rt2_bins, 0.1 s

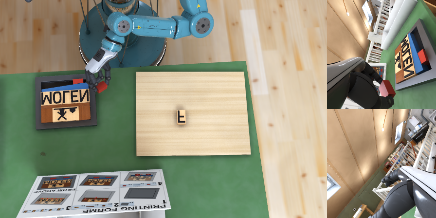R 550 -9 529, 64 77 1, 77 -64 1, 96, tips 15 -12 123, 21 106 124, 4 106 125. L 507 192 103, 43 34 -83, -85 45 -26, 19, tips 16 -23 124, 15 -68 125, 6 -44 63. Base. Camera 906 518 1492, -29 -7 -96, -42 91 6

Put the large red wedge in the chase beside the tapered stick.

0 128 128 128 128 128 128 0 128 128 128 128 128 128 128 128 128 134 107 126 132 135 114 246 128 128 128 128 128 128 128 128 128 128 128 128
